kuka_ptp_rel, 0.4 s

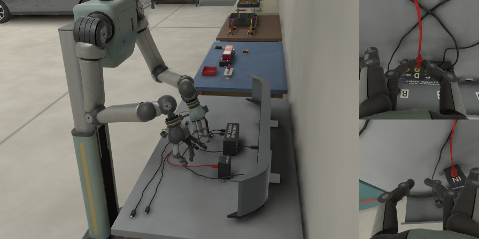R joints -8 0 19 118 -37 -88 -47, 465 -341 118, 35 -15 -93, 41 91 1, 20, tips 0 -19 144, 23 99 132, 0 18 147, -23 97 134. L joints 17 8 -49 96 -28 -85 -14, 489 -27 78, 38 -1 -92, 2 100 0, 6, tips 0 12 143, 23 -87 141, 0 -12 146, -23 -87 141. Torso joints 938. Base. Camera 754 -1608 896, -22 88 -42, 97 22 -4

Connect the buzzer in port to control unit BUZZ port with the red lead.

R: PTP_REL {A1 -4.66, A2 3.36, A3 3.67, A4 2.12, A5 7.91, A6 -1.78, A7 12.08}
R: GRIP(21.2)
R: SET_thumb({thumb_x 0.0, thumb_y -1.2, thumb_z 0.5})
R: SET_index({index_x 0.0, index_y 2.0, index_z -2.3})
R: SET_ring({ring_x 0.0, ring_y 2.1, ring_z -1.4})
L: PTP_REL {A1 3.64, A2 -2.64, A3 -4.29, A4 -5.90, A5 2.25, A6 1.84, A7 1.65}
L: GRIP(0.0)
